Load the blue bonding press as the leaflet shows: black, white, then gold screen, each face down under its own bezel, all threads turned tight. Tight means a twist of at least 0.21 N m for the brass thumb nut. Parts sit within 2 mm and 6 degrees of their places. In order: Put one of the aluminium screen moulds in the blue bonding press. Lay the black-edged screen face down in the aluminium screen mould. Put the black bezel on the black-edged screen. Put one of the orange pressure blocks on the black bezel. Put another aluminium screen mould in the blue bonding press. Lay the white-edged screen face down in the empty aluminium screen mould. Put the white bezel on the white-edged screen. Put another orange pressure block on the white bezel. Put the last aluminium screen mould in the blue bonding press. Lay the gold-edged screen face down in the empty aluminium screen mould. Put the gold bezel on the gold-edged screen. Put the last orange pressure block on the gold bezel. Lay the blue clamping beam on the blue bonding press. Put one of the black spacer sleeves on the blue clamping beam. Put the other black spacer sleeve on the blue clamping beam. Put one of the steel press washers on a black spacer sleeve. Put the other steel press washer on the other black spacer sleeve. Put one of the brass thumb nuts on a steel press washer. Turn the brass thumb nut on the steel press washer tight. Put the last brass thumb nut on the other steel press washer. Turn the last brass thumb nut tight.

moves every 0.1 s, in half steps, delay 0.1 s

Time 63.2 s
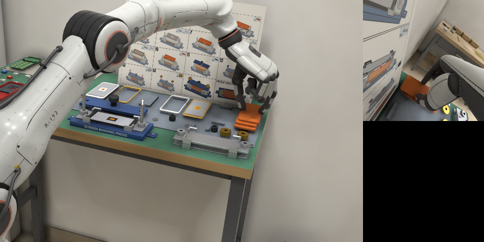C525 R560620535501600504596500473016t521542677i522597678m509562591r486558581l469558574e465558451

R498494498
R500484498
R498472498m500501499r500502499
R496458498500494500500
R490444497500488500500
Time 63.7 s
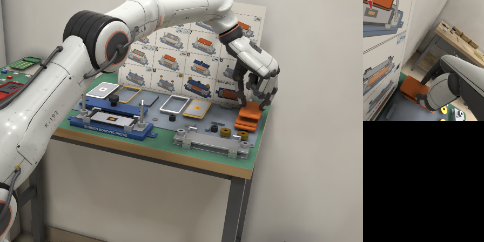C525 R560617535501600504597500474017t521542677i522597678m509564589r486561580l469559572e466558451

R478432491500480500500
R463428486500472500500
R447434483500466500500
R435446479500464500500
R425458478500464500500
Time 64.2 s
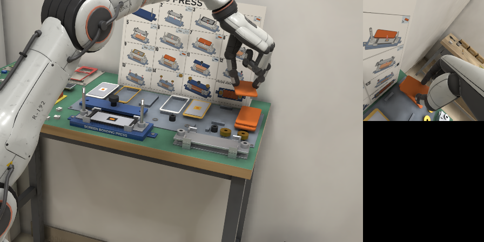C525 R552601533500600504600500495017t521542677i522597678m509564589r486561579l469559572e459546442

R421468476500464500500
R417478474500464502500
R416484472500464502500
R417490474500464502500
R415494474500464502500
